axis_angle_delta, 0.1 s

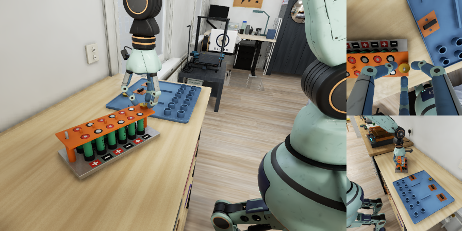R 417 44 104, 0 0 -100, -81 -59 0, 35, tips 0 -25 147, 22 13 147, -22 13 147. Base. Camera 168 508 353, 28 -83 -49, -93 -35 6

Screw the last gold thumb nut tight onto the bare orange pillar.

position: 0.0 0.0 0.0; rotation: 0.00 0.00 1.00 2.7; gripper: 3.6; thumb: 0.0 -0.1 0.0; index: 0.0 0.0 0.0; middle: 0.0 0.0 0.0
